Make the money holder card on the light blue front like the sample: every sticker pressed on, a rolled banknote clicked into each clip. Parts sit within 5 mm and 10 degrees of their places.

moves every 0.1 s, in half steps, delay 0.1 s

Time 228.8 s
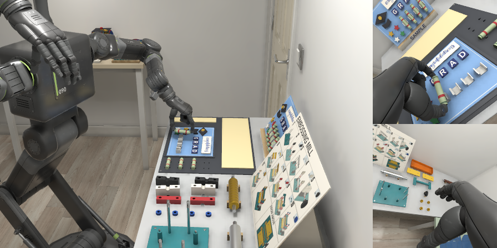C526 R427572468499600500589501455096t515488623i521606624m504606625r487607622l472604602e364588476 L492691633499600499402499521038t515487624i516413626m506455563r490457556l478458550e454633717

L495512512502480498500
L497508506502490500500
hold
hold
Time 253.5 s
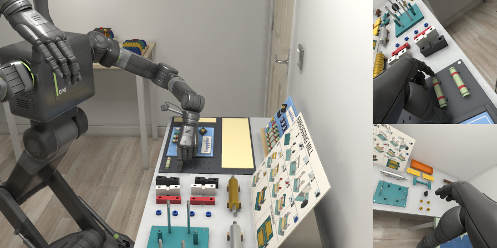C526 R428572467499600500589501455096t515488623i521606624m504606625r487607622l472604602e364588476 L491700585487599501508500600054t515501625i515406625m506456574r491460566l479461559e473650680

hold
Lt499499500i500502500
Lt499493500i500508500
Lt500489500i500511500
Lt500490500i500511500
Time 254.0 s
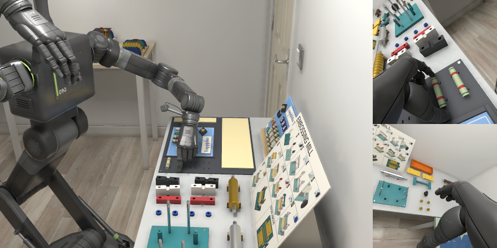C526 R428572467499600500589501455096t515488623i521606624m504606625r487607622l472604602e364588476 L491700585487599501508500600045t515495625i515413626m506456574r491460566l479461559e473650680

Lt500491500i500504500
Lt500497500i501505500
Lt501486499i502516499m500500497r499500498l500500498
Lt502476497i503527496r500500497
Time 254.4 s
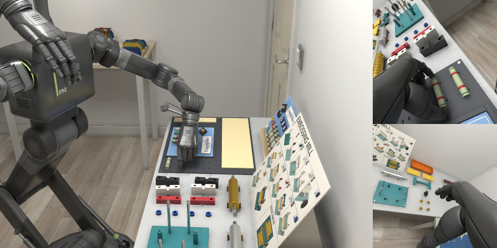C526 R428572467499600500589501455096t515488623i521606624m504606625r487607622l472604602e364588476 L491700585487599501508500600041t515492625i515416625m506456574r490460565l479461559e473650680

Lt501472496i502529495m500500497l501500497
Lt502470495i502530494m500500497r500500497
Lm500500497r500500497l501499498
Lm500500497l501499498
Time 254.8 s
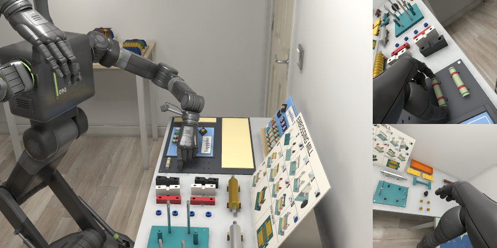C526 R428572467499600500589501455096t515488623i521606624m504606625r487607622l472604602e364588476 L491700585487599501508500600040t515491625i515417625m506456569r490460562l479460556e473650680

Lm500500497r500500497l500500498
Li503530494m500500497l500500498
hold
L498496504m500500497r500499498l500499498
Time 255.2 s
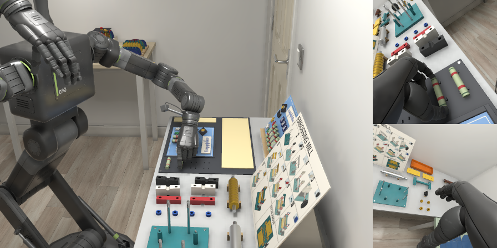C526 R428572467499600500589501455096t515488623i521606624m504606625r487607622l472604602e364588476 L491700585487599501508500600040t515491624i515417625m506456566r491460559l479460553e473650680

L498490504
L500480502
L500472502500498498500t501470495m500499498r499499499l500499499
L499468506500492498500
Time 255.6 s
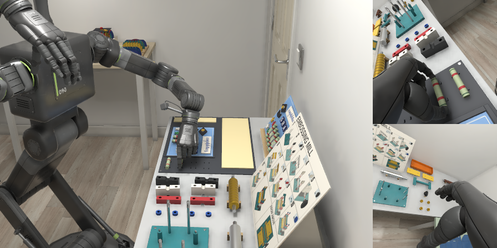C526 R428572467499600500589501455096t515488623i521606624m504606625r487607622l472604602e364588476 L491698585488599501508500600040t515491624i515417625m506456564r491459557l479459552e474649680

L497466510500482498500
L499460514500470498500r500499499l500500499
L496466520502462498500
L497480526502458498500
